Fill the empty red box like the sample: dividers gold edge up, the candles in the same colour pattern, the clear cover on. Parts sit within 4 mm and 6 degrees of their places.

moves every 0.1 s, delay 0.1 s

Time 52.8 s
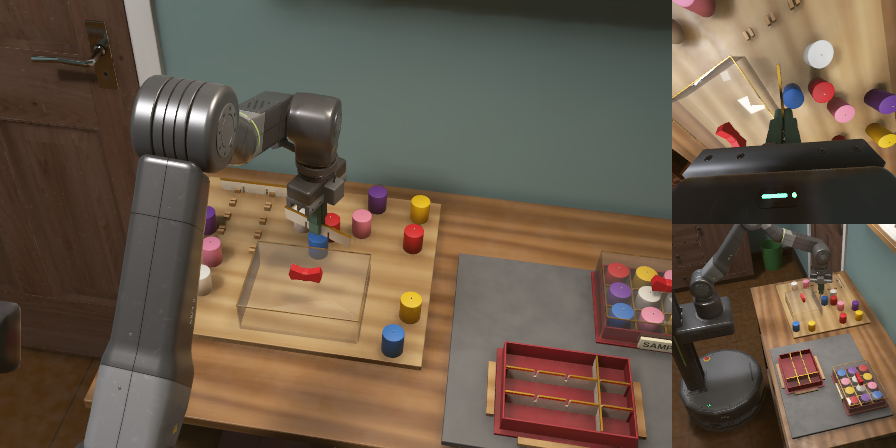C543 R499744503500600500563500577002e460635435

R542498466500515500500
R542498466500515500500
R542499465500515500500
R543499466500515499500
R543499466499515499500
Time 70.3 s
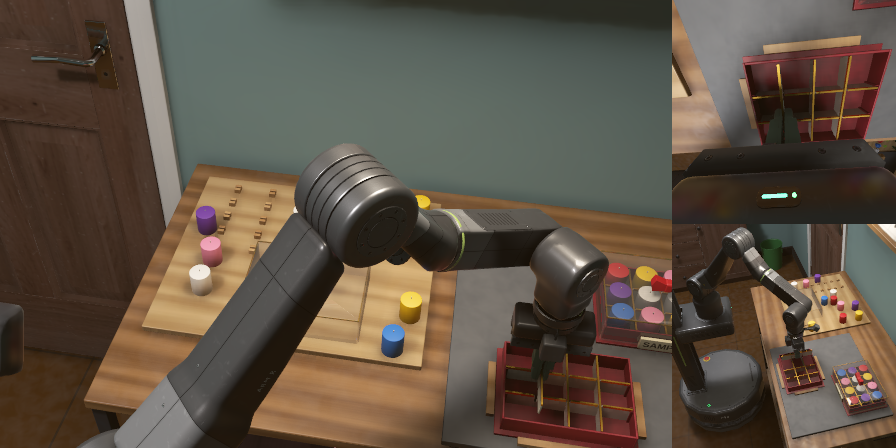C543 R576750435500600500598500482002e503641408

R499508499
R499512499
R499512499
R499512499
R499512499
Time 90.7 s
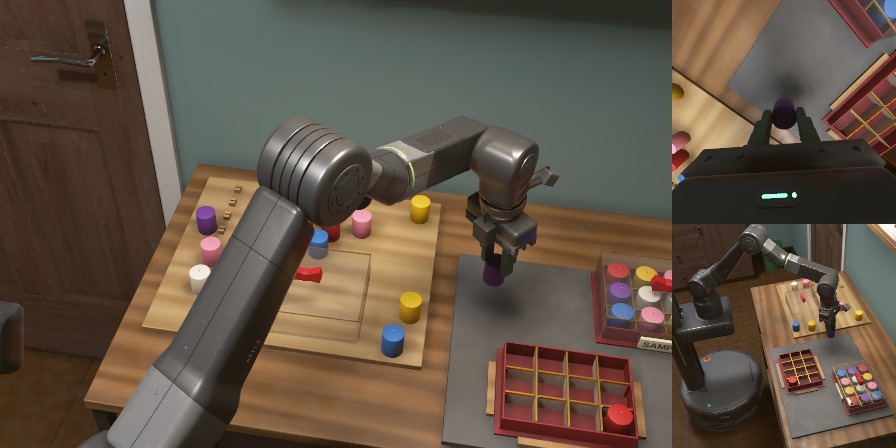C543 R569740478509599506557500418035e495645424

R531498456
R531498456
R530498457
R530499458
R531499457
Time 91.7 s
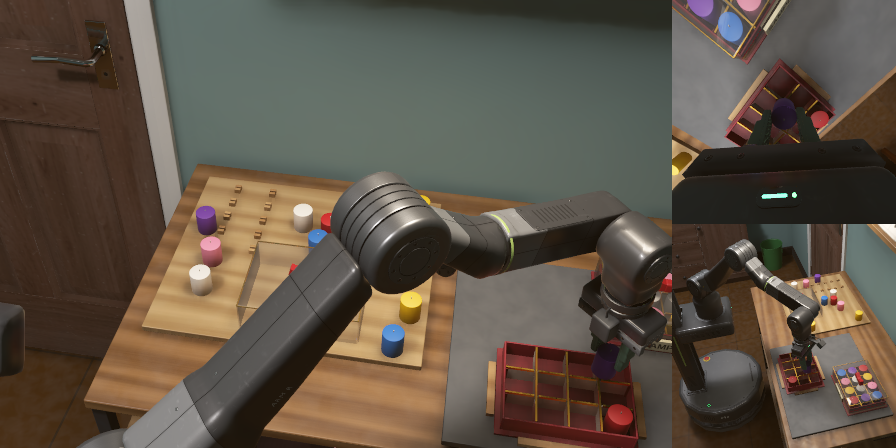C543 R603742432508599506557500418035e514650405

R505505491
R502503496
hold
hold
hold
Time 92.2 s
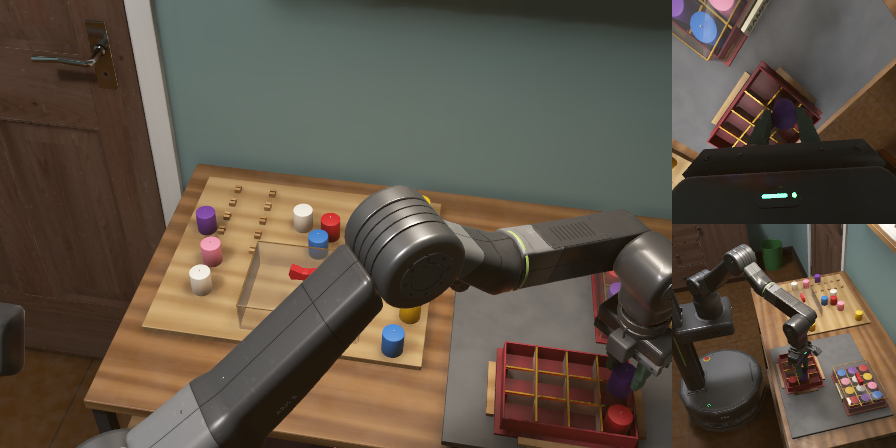C543 R605743430509599506557500418035e516652404

hold
hold
R498499500
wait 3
R499505499
R499513499
R499519499
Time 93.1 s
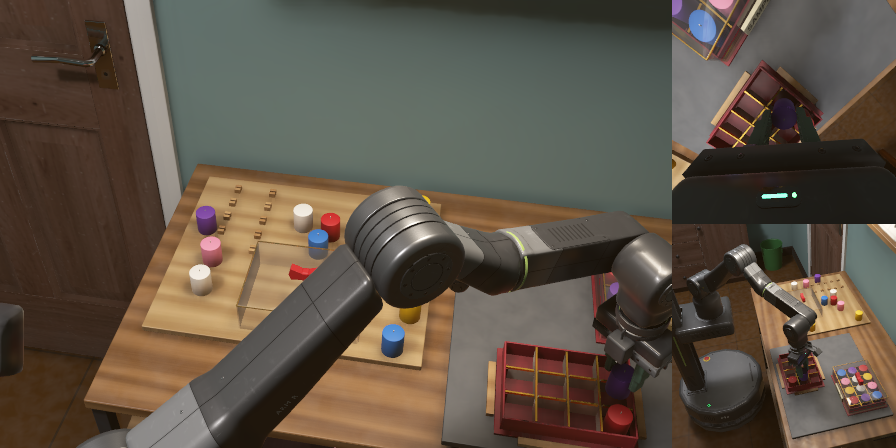C543 R605746430509599506557500418035e517653405

R499519499
R499515499
R499509499500500500510
R499503500500500500508
hold
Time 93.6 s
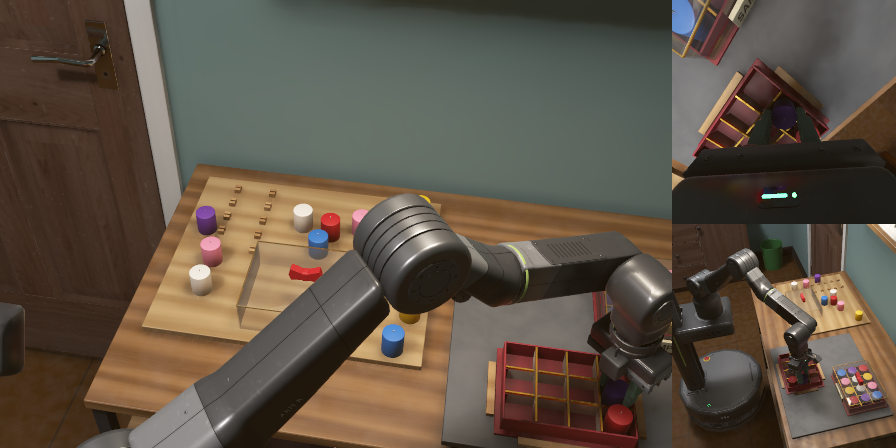C543 R605754430508599506557500418035e518656405

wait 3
R499499499
hold
hold
R499492499
R497485500
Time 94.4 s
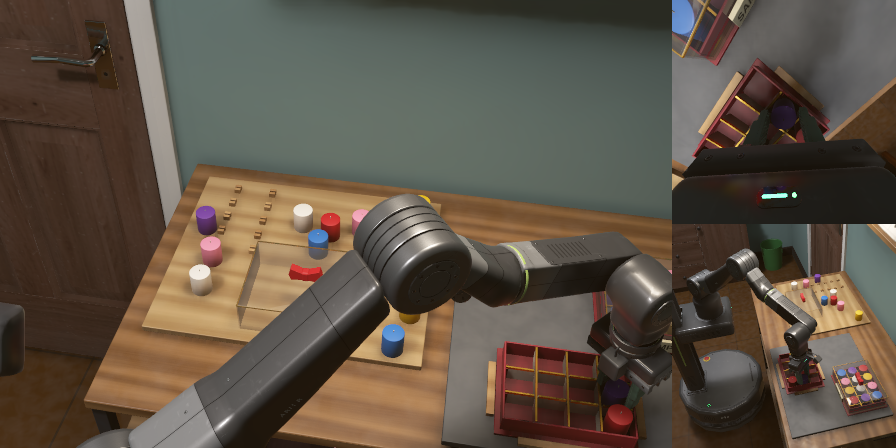C543 R605753430508599506557500418043e518655405

R489481503
R478482506
R464486511499500501500
R453492515499500502507
R448496517499500502500
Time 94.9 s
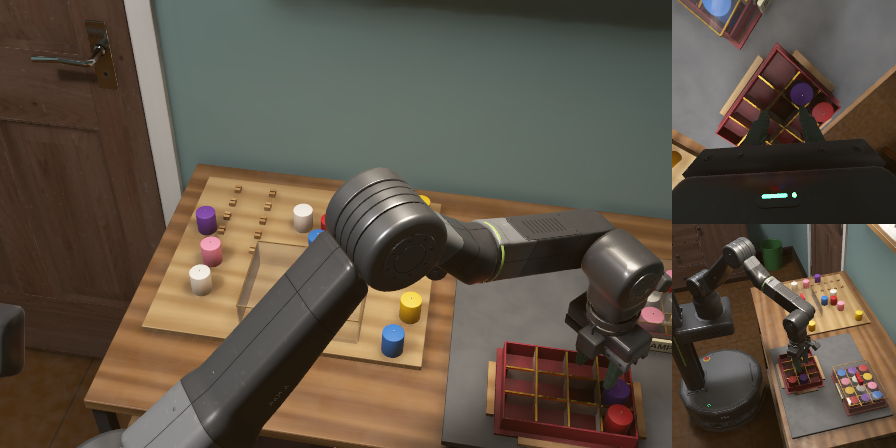C543 R588745436507600505557500418043e508644406

R448498517499500502500
R448498517499500502500
R447498517499500502500
R447498516499500502500
R447498516
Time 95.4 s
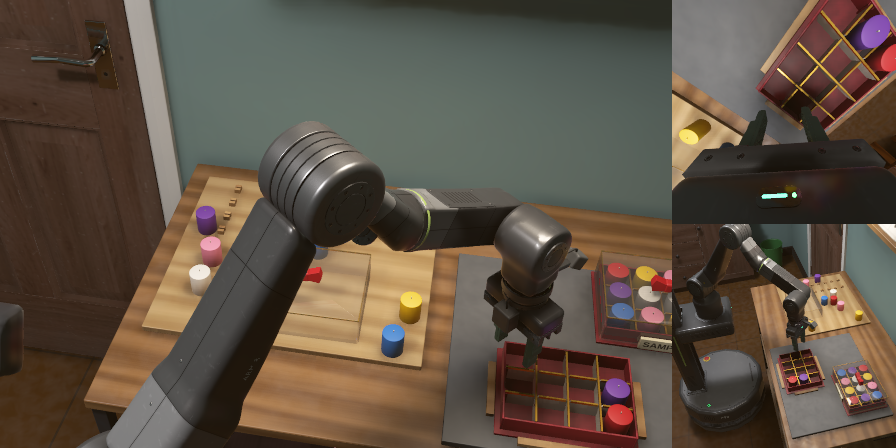C543 R562745444504600503556500417050e491632410

R448498517499500502500
R448498517
R448499516499500502500
R450500516499500502500
R457502514499500502500
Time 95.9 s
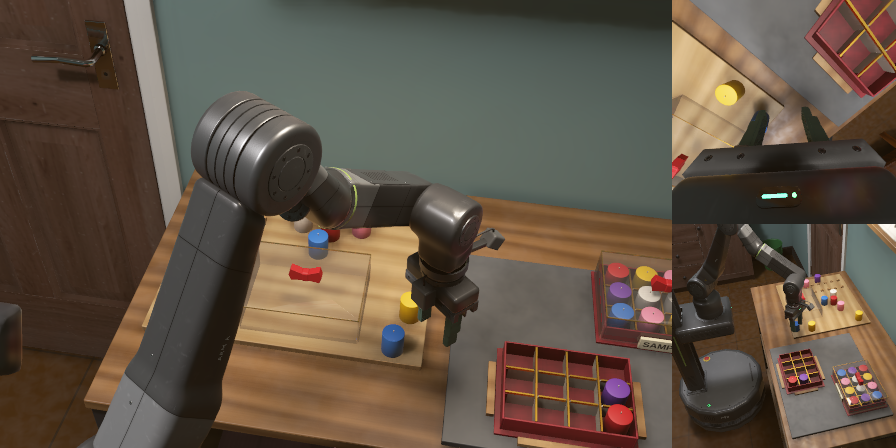C543 R531745455501600500556499417050e476625412

R466504510
R479505506
R489506503
R495504501
hold
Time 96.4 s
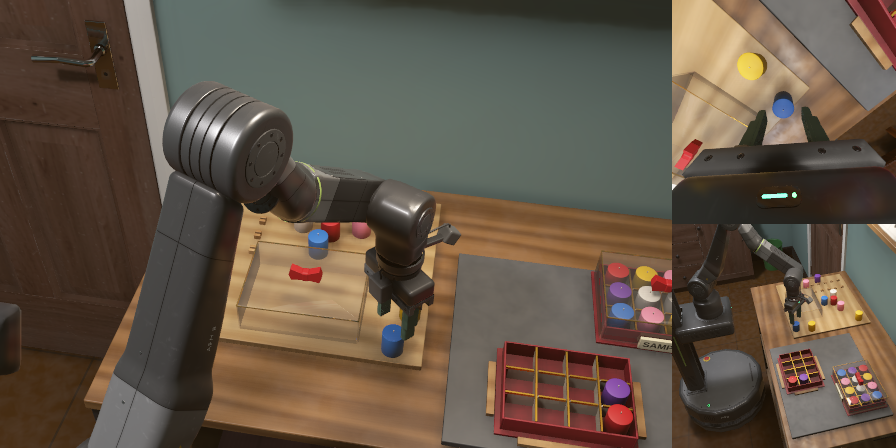C543 R523747458501600500556500417050e471624414

R499499499
hold
R499500499
R500504500
R499509500
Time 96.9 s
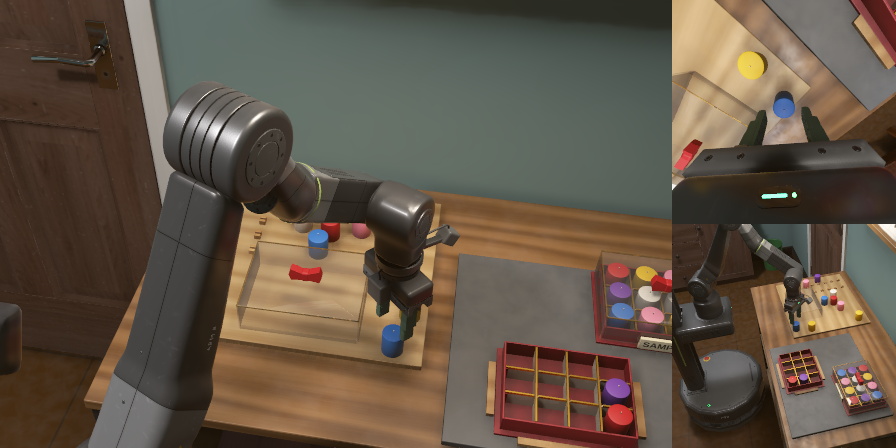C543 R523748457501600500556500417050e472625415

R499513500
R499515499
R499512499
R499507499
R499503499
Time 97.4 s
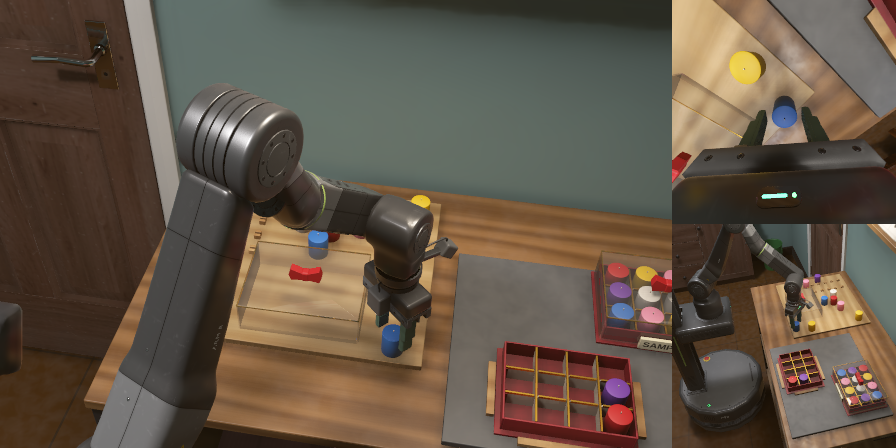C543 R523755458500600500556500417050e474628418

hold
hold
R499499499500500500475
hold
hold
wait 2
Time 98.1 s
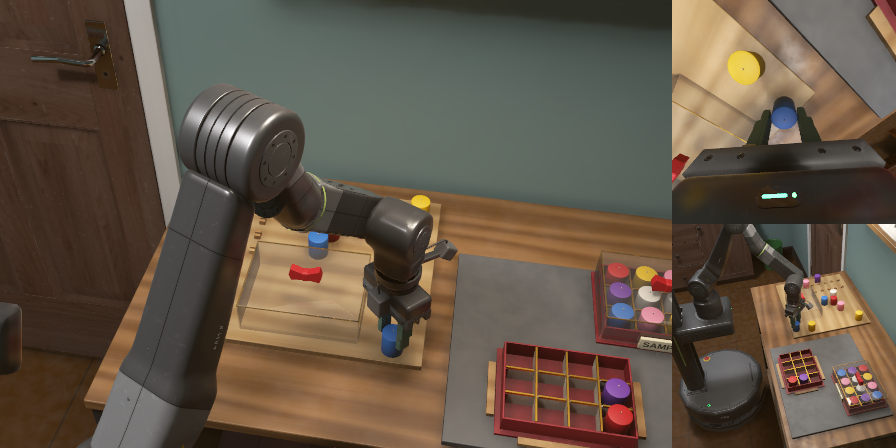C543 R523755458500600500556500417035e474628418

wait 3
R499492499
R501484499
R507474498
R517468496
R532473493
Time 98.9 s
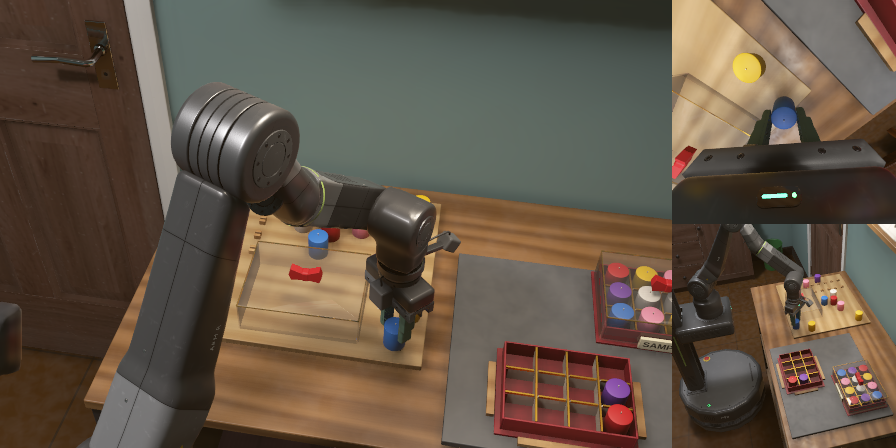C543 R526745457500600500556500417035e473624413

R545483491
R552491489
R553496489
R553499489
R553499489
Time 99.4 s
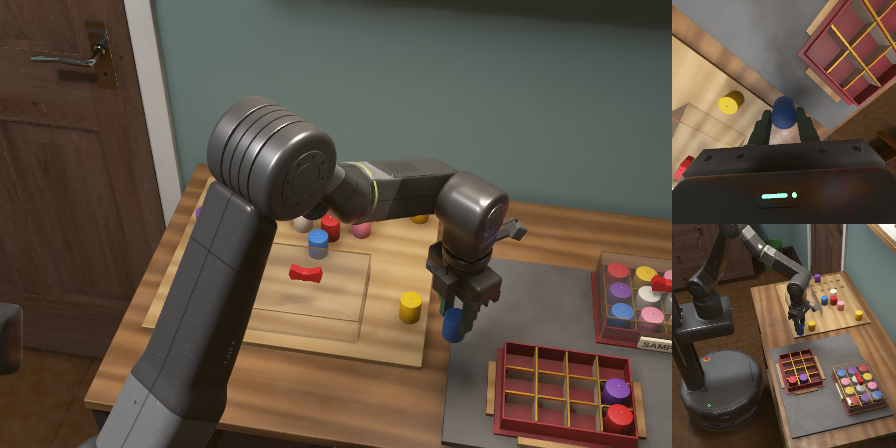C543 R551740452500600500556500417035e487631412

R553499489
R552498489
R552498489
R552499489
R552500489500500500500
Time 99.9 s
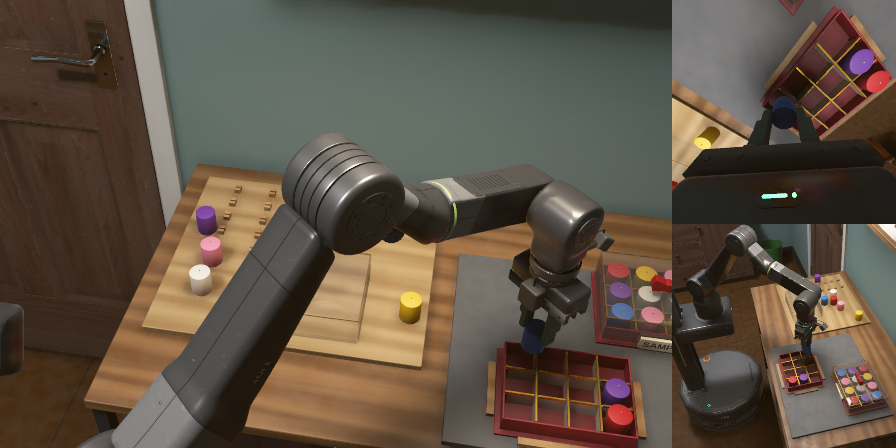C543 R581740446500600500556500417035e506645412

R550500489
R543502490
R534504493
R521505496
R510506497
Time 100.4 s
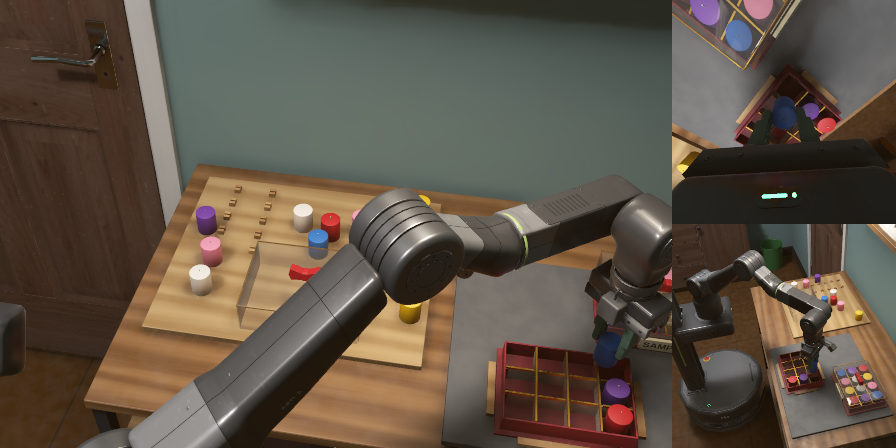C543 R605742441499600500556500417035e520663412

R503503498
hold
hold
hold
R498506500
R498513500
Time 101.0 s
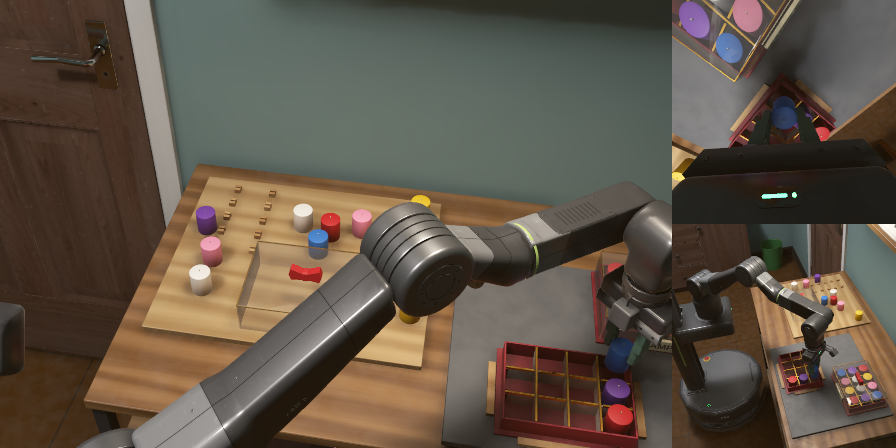C543 R607744441500600500556500417035e521665412

R499518500
R499519500
R499516500
R499509499500500500510
R499503499500500500509
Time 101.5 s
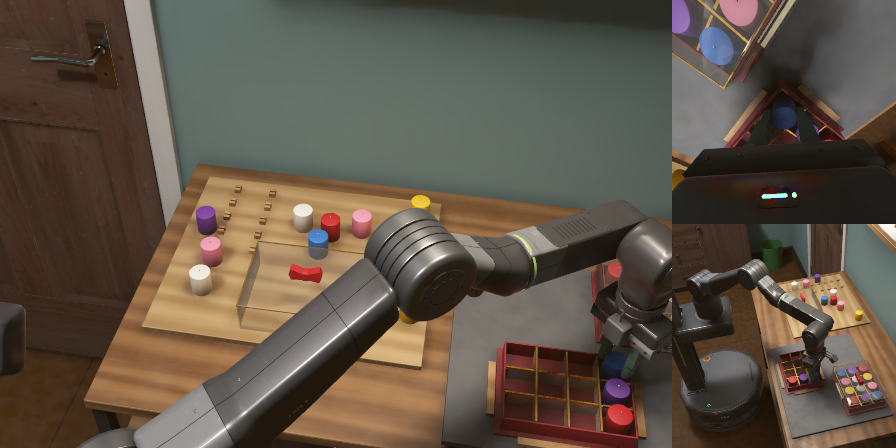C543 R607754441500600500556500417035e522668413

hold
hold
hold
hold
hold
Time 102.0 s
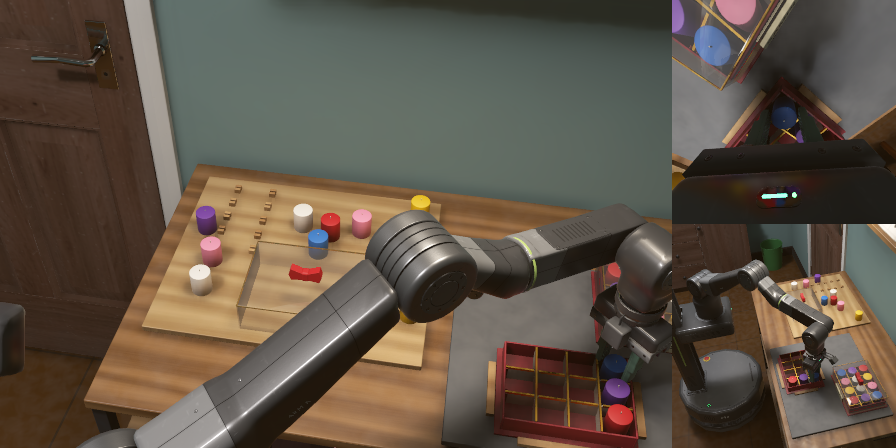C543 R607754441500600500556500417044e523669413

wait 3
R499492499
R497485500
R490481503
R481481507
R468485513
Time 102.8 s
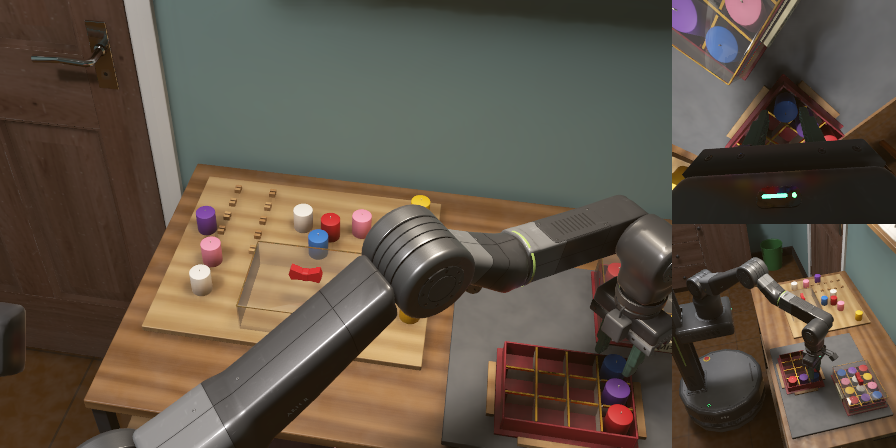C543 R604748442500600500556500417044e519662413

R457491518500500499507
R451495521
R451497521
R451498521
R451498521
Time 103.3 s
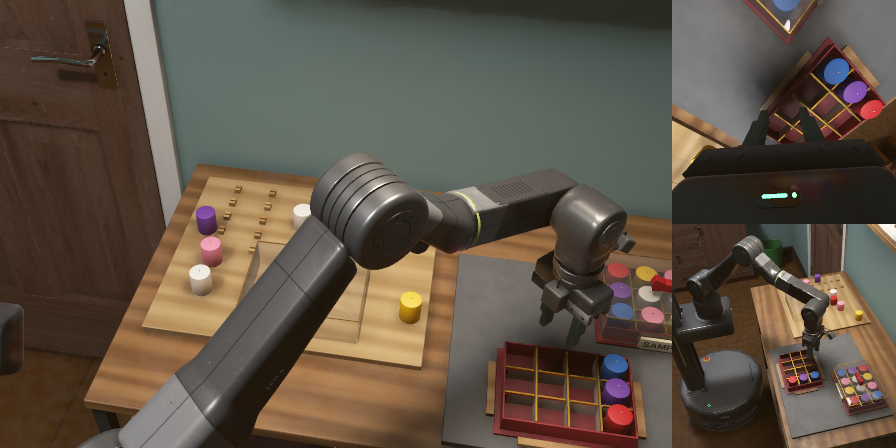C543 R578745454501600500556499417051e502646417

R451498521
R451498520
R451498520
R451498521
R452499521
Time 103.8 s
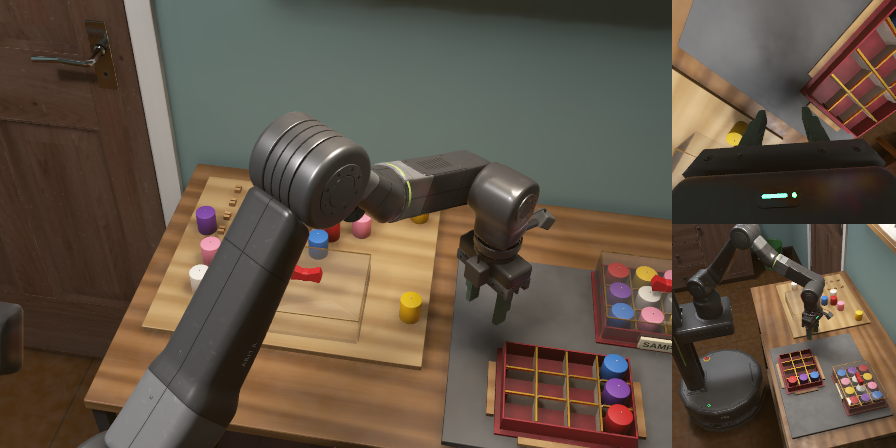C543 R553744465501600500556499417051e487636421

R454500520
R461502516
R469504512
R480505508
R490505504
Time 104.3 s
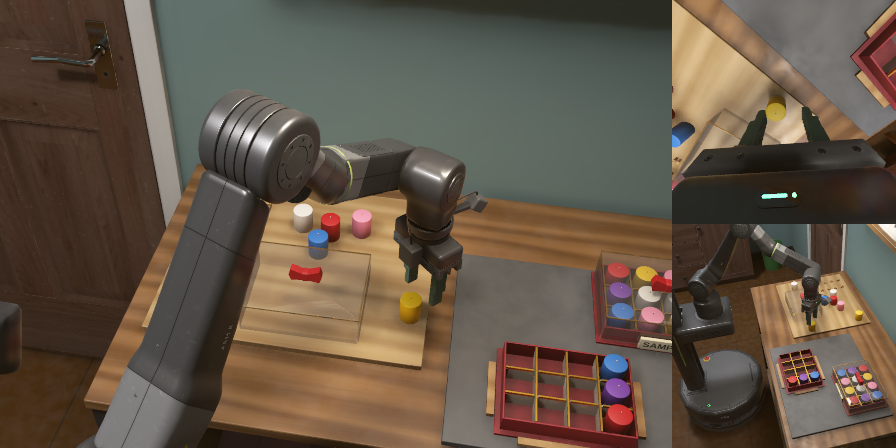C543 R533746475501600500556499417051e477633424

R496504501
hold
R499499499
hold
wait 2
R499504499
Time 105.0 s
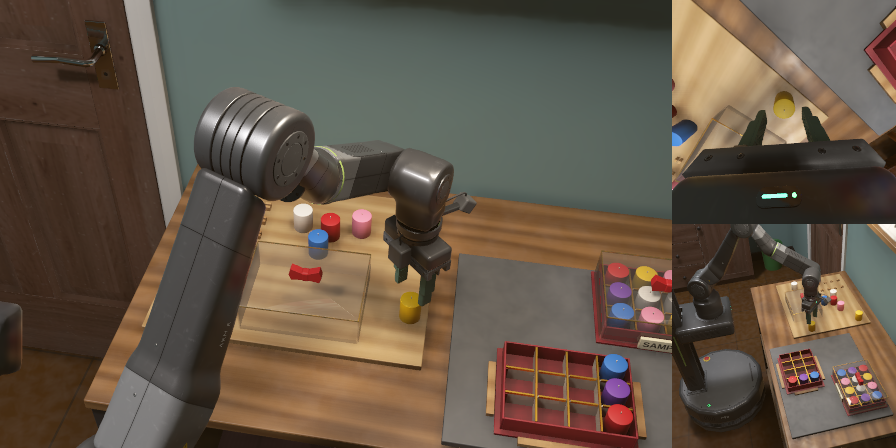C543 R531747475500600500556500417051e477633425

R499509498
R499513498
R499515499
R499512500
R499507500
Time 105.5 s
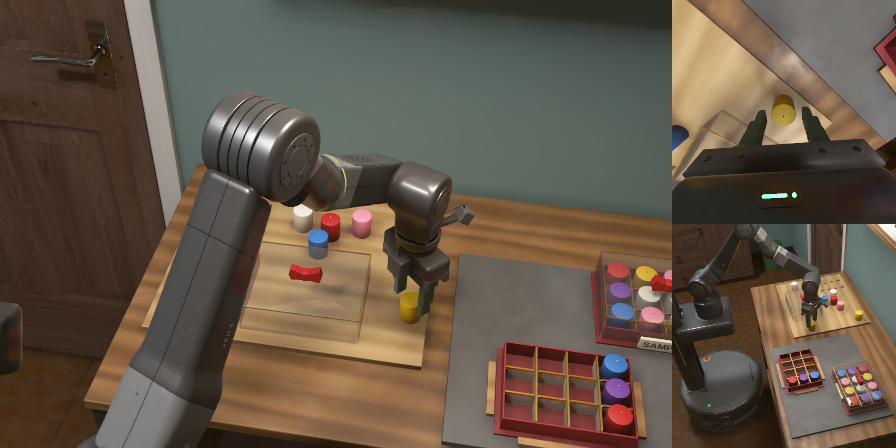C543 R531755475500600500556500417051e478636427

R499503499
hold
hold
R499499499500500500475
hold
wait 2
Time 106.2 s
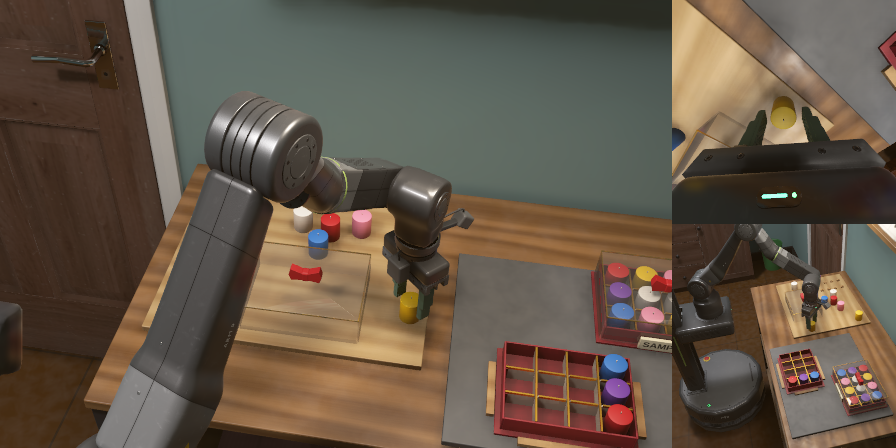C543 R531755475500600500556500417043e479636428

hold
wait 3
R499493500
R500485499
R504475495
R511468489
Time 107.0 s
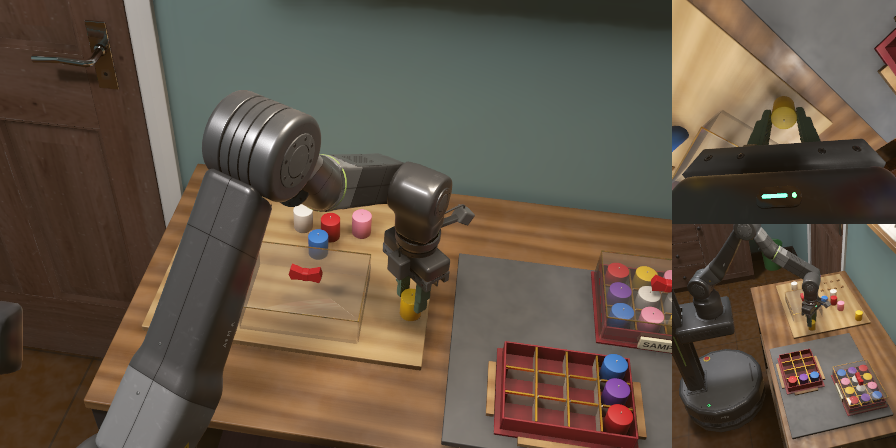C543 R531751475500600500556499417035e478634425

R522472479
R531482469
R536491465
R538495464500500500500
R538498464
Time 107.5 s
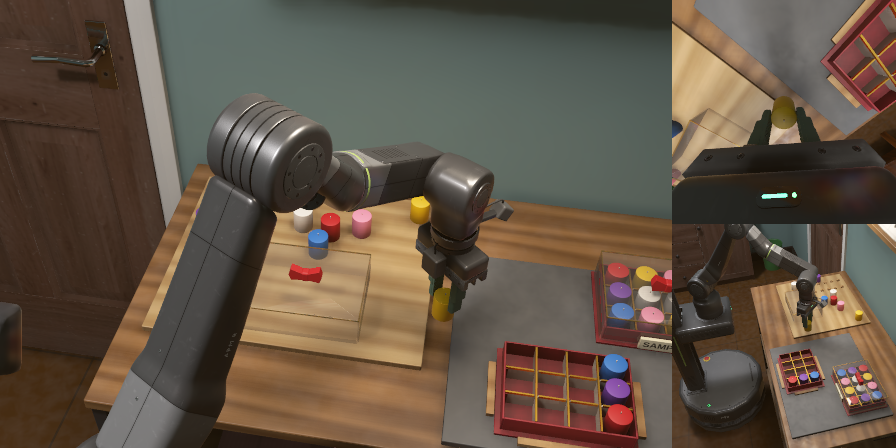C543 R547741460500600500556500417035e485631415

R538499464
R538499464
R538498464
R538498464
R538499464
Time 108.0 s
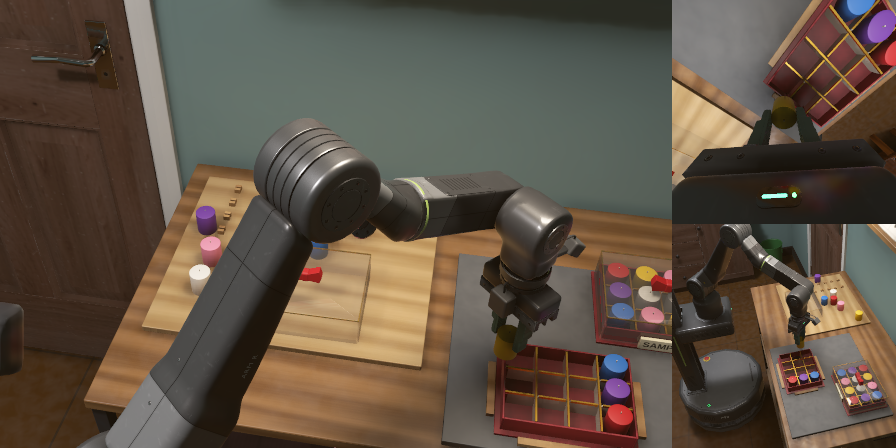C543 R569740441500600500556500417035e497635408

R537499465
R535500466
R530502471
R523505478
R514506486
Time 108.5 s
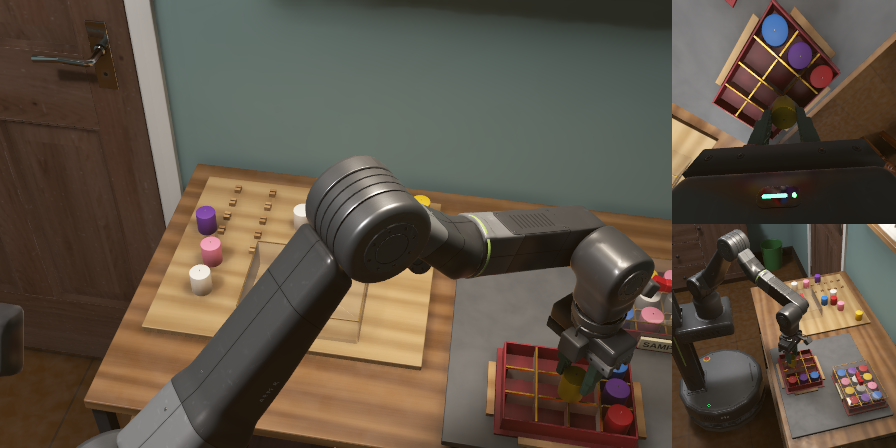C543 R588741423500600500556500417035e509642401

R507506492
hold
hold
R499499500
hold
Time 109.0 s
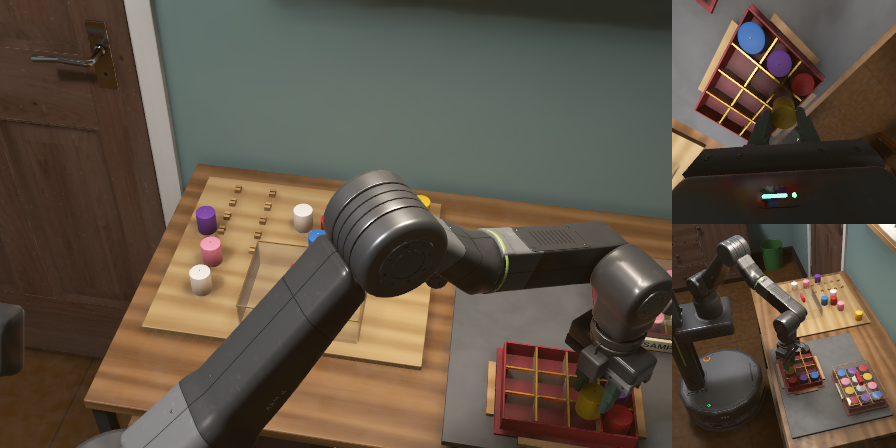C543 R591744420500600500556500417035e510643401

R499500500
R499506499
R498513499
R498518499
R499519500
R499515500
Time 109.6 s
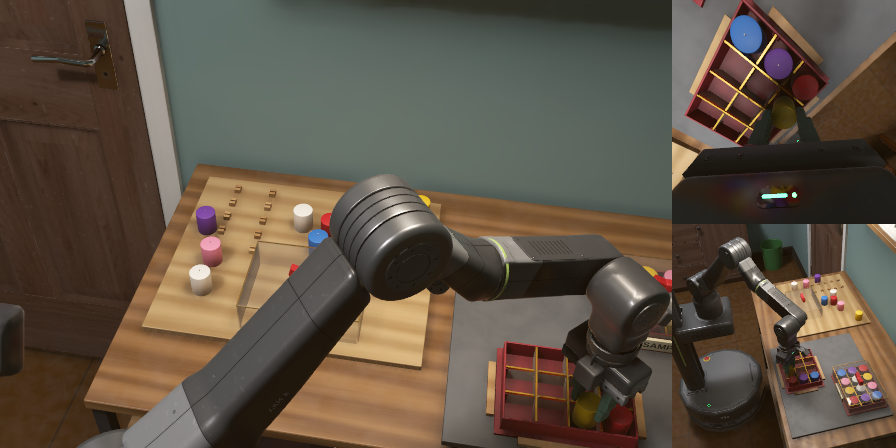C543 R591751420500600500556500417035e513646402

R499509500500500500510
R499503499500500500508
R499500499
hold
hold
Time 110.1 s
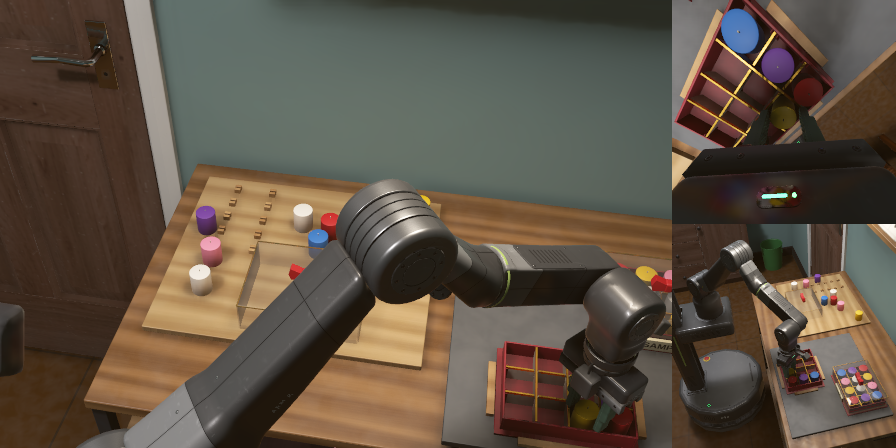C543 R591754420500600500556500417043e514648402

hold
R499492500
R498485501
R493481506
R486482513500501500500
R475486524500502500500
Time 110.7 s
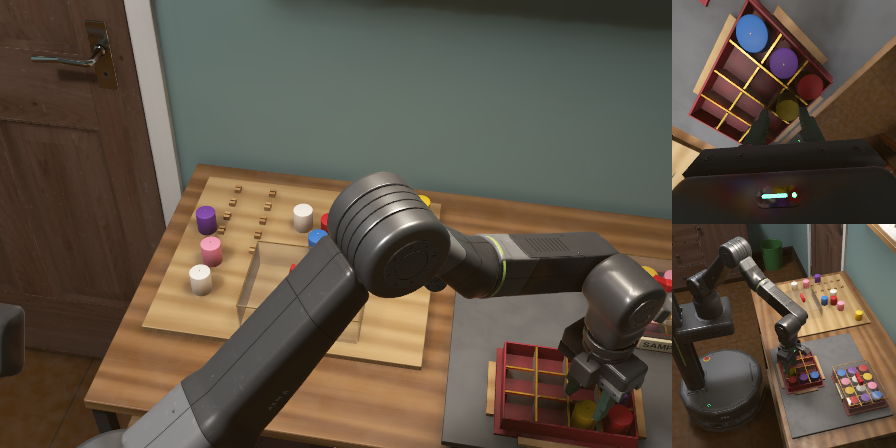C543 R587746425500600500555500417043e510644403

R467491532500502500508
R463496537500502500500
R463498537501503500500
R463498537501503500500
R462499537500502500500
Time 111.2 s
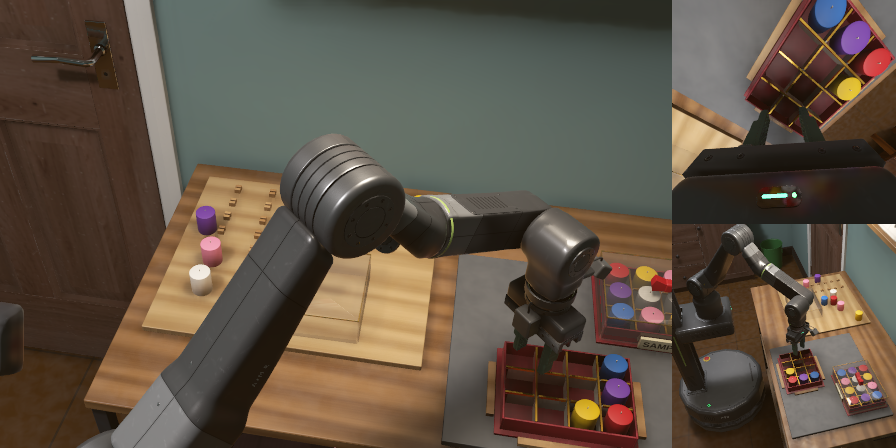C543 R569745443500600500552500414051e497637411

R463499538500502500500
R463499537500503500500
R463498537500503500500
R462498537501502500500
R463498537501502500500
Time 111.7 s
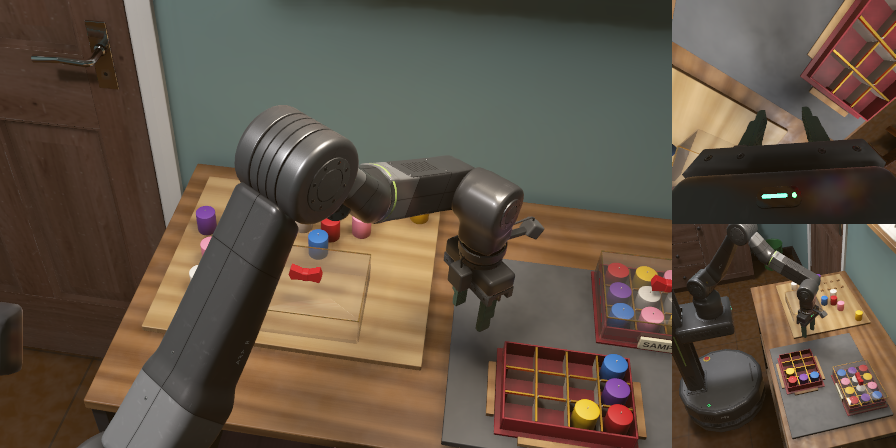C543 R549745464500600500548500412051e485635420

R463498537500503500500
R463499537500503501500
R463499537501502501500
R463498537501502500500
R462498537500503500500
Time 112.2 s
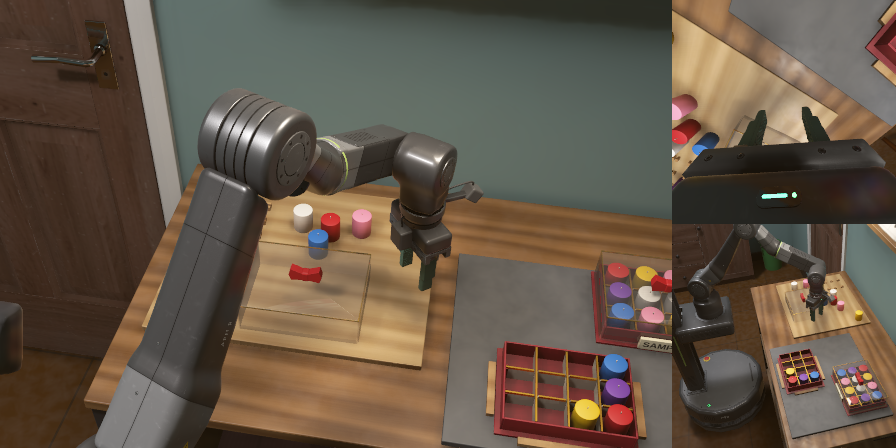C543 R528744486500600500543500410051e475635429

R462499537500503500500
R463499537501503500500
R463499537501502500500
R463498537500502500500
R463499537500502500500
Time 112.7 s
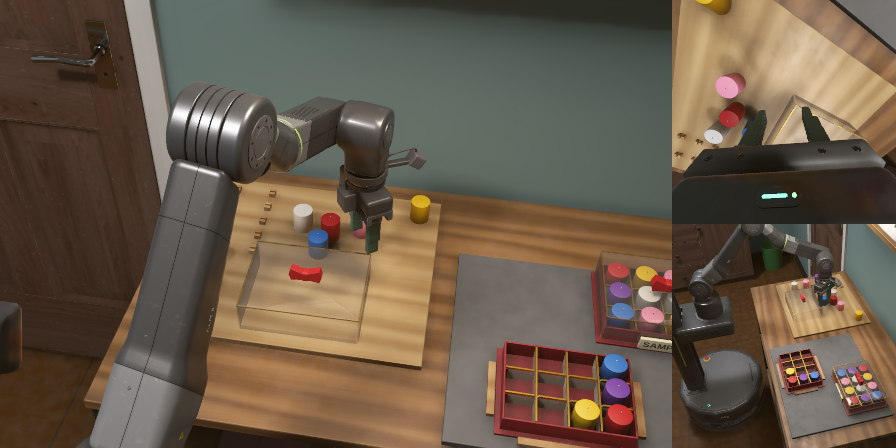C543 R506744509501600500538499408051e464640439

R463499537501503500500
R464499536501503501500
R466500535500502501500
R471503530500502500500
R476505523
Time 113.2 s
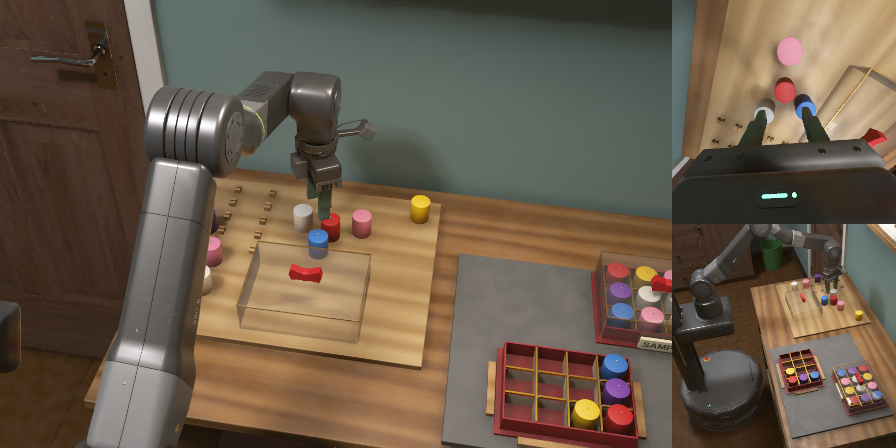C543 R489745526500600499534499406051e455648449

R485505513501501500500
R493506506
R498503502
hold
hold
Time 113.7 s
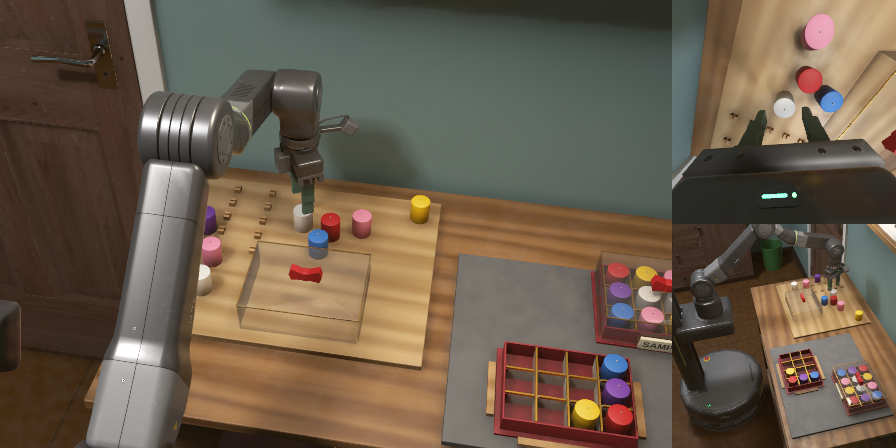C543 R485747531500600500533500406051e453651452

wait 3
R500500499
hold
hold
R500499499
hold
R500501499
R500506498
R500511498
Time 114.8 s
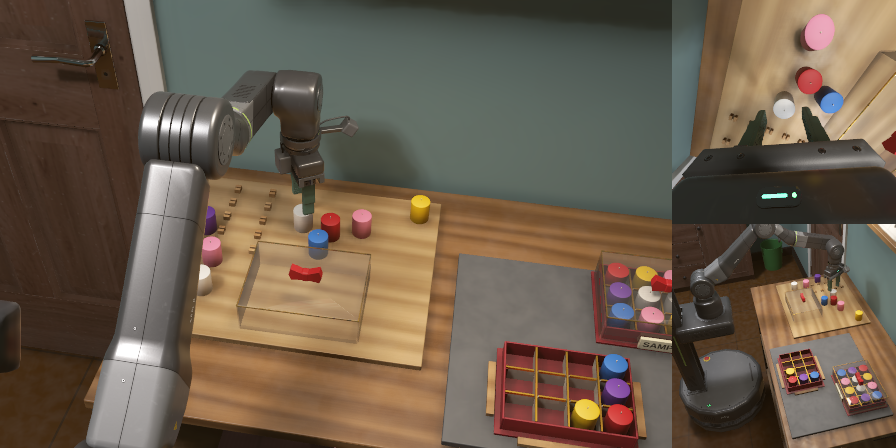C543 R485749530500600500533500406051e453651452

R500515499
R500514499
R500510499
R500505499
hold
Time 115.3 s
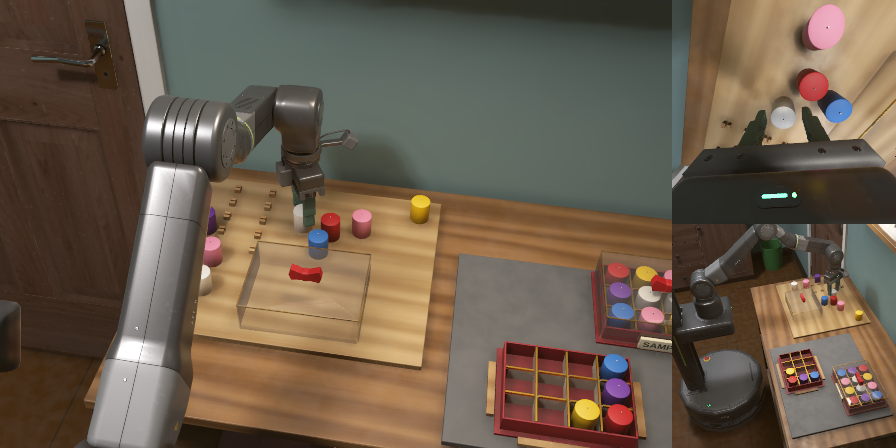C543 R485755530500600500533500406051e454654454

hold
R499499499500500500474
hold
hold
hold
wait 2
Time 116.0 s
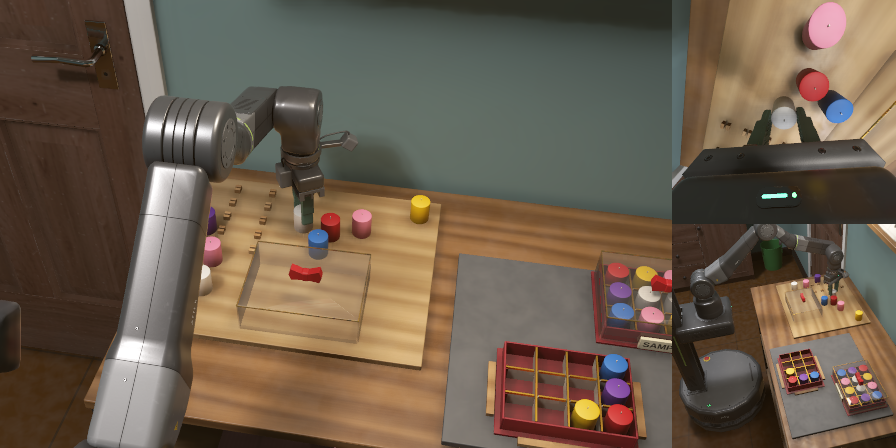C543 R485755530500600500533500406035e454654454

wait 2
R500493499
R500484499
R501471499
R504463496
R513465487500499500500
R523472478500498500500
